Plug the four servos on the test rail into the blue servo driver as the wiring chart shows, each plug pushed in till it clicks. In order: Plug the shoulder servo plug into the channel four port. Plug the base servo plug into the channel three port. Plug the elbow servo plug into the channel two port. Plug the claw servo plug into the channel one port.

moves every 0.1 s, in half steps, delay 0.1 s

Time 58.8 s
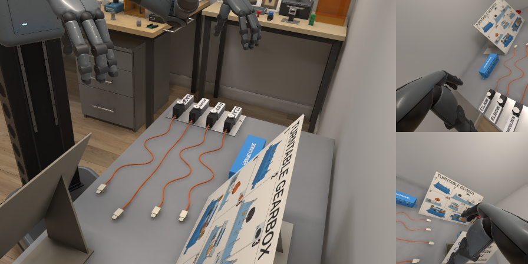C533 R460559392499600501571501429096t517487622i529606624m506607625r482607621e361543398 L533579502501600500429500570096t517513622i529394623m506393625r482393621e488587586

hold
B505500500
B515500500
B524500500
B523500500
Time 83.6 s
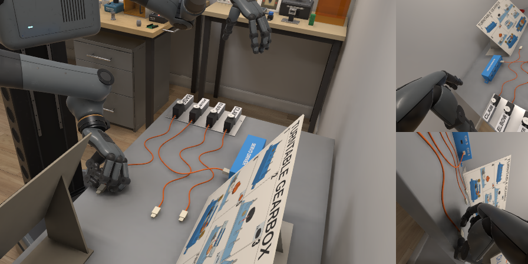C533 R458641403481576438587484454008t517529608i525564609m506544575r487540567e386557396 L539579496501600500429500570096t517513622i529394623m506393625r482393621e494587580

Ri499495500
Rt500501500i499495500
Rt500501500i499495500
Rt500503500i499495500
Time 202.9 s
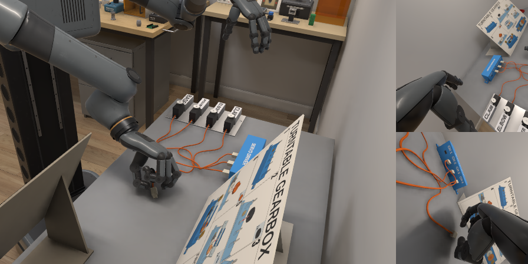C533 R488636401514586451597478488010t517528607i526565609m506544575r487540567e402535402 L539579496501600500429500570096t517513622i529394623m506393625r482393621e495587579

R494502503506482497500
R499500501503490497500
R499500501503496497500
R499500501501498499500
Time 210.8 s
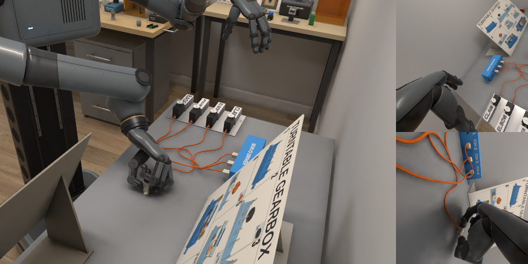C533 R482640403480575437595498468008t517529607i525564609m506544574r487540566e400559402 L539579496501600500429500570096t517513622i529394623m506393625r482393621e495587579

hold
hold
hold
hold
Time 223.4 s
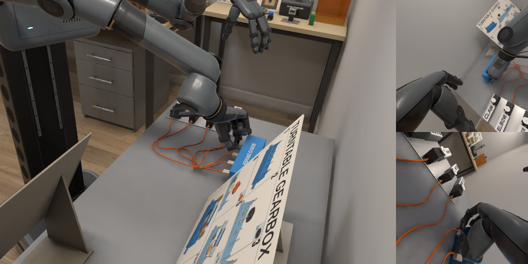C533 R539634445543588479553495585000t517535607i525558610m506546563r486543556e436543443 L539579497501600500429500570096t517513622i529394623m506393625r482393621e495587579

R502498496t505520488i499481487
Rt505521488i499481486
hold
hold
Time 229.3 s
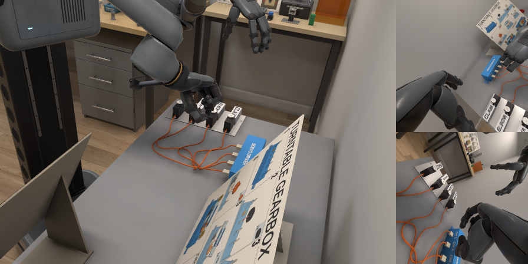C533 R516611442548585478551494586006t517531607i525562609m506544575r487540566e419511428 L539579496501600500429500570096t517513622i529394623m506393625r482393621e495587579

R497498497
hold
hold
hold
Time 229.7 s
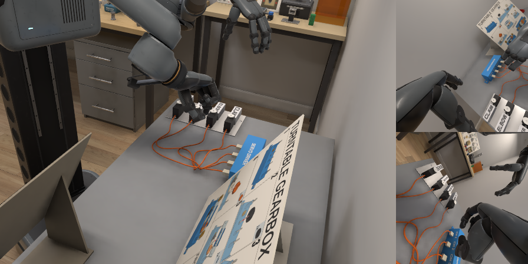C533 R515611442548585478551494586006t517531607i525562609m506544575r487540566e419511428 L539579496501600500429500570096t517513622i529394623m506393625r482393621e495587579

hold
hold
hold
hold
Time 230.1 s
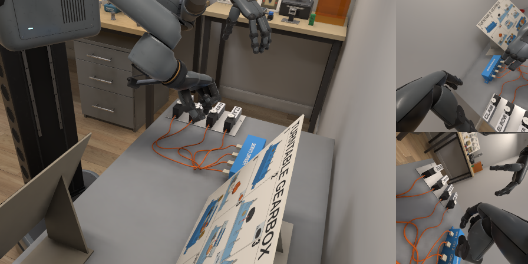C533 R516611442548585478551494586006t517531607i525562609m506544575r487540566e419511428 L539579496501600500429500570096t517513622i529394623m506393625r482393621e495587579

hold
hold
hold
hold
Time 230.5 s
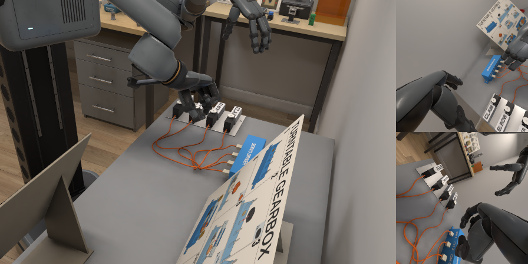C533 R515611442548585478551494586006t517531607i525562609m506544575r487540566e419511428 L539579496501600500429500570096t517513622i529394623m506393625r482393621e495587579

done
